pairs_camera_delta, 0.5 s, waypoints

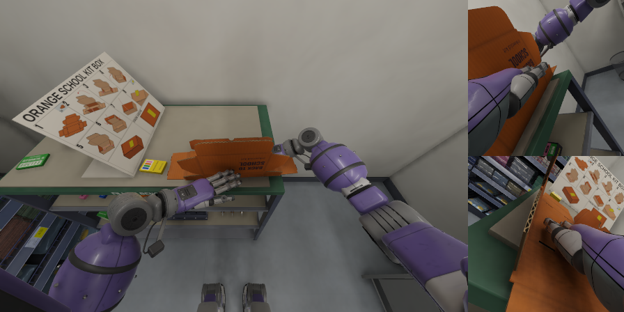R 104 53 638, -24 57 79, -97 -19 -16, 31, tips 55 104 74, 26 145 95, 1 156 100, -18 147 93. L -59 139 474, 30 42 86, -78 62 -3, 29, tips 55 -104 75, 27 -143 97, 4 -153 102, -15 -146 96. Base. Head 0 52. Camera 1384, 0 -62 -79

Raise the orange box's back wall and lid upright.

R: position x=+2 y=+7 z=+8 rotation rx=-1.5 ry=+3.6 rz=-1.4 grip=-16 thumb thumb_x=+1 thumb_y=+0 thumb_z=+0 index index_x=+2 index_y=-3 index_z=+4 middle middle_x=-5 middle_y=-20 middle_z=+17 ring ring_x=+0 ring_y=-2 ring_z=+4 | L: position x=+7 y=-24 z=+26 rotation rx=-4.5 ry=-11.6 rz=-6.5 grip=+1 thumb thumb_x=+1 thumb_y=+0 thumb_z=+0 index index_x=+0 index_y=+0 index_z=+0 middle middle_x=+0 middle_y=+0 middle_z=+0 ring ring_x=-7 ring_y=+0 ring_z=-1 | base forward=+0 left=+0 turn_left=+0.0 | head pan=+0.2 tilt=-0.1
